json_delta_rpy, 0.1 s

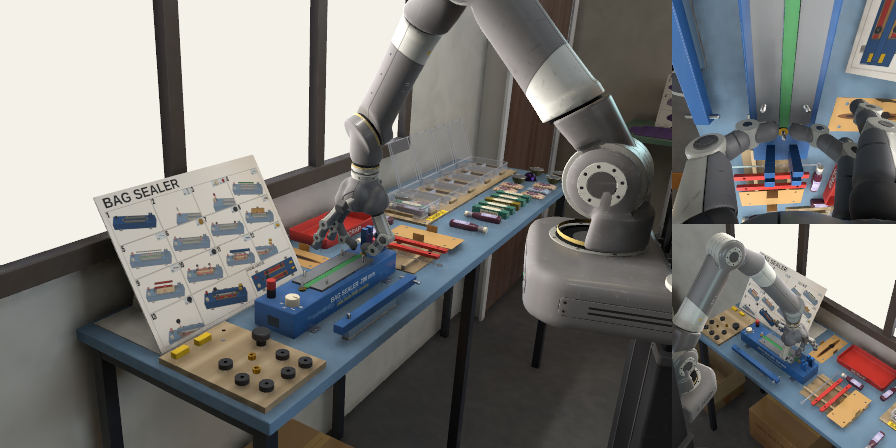R 515 -240 64, 5 -8 -100, 95 -29 8, 12, tips 0 -19 158, 30 95 177, 0 16 160, -30 94 176. Base. Camera 195 1032 595, 27 -90 -34, -96 -29 3

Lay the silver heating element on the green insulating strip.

{"arm": {"position": {"x": -10.1, "y": -3.9, "z": 8.6}, "rotation": {"roll": 0.3, "pitch": -0.6, "yaw": 3.4}, "grip": 0.09, "index": {"index_x": 0.0, "index_y": 5.0, "index_z": -2.0}, "ring": {"ring_x": 0.0, "ring_y": 7.0, "ring_z": -5.0}}}
